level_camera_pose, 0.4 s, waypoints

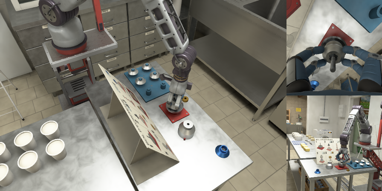R 147 727 607, -2 100 -1, 39 1 92, 41, tips 18 -30 132, 18 27 130, -18 26 130, -18 -29 131. Base. Camera 1657, 0 75 66, 100 1 0
R537682402498600499539501592041t500500500i500500500m500500500r500500500 B500500500

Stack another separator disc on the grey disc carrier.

R537687402498600500540501592026t500502500i500496499m500497499r500505498
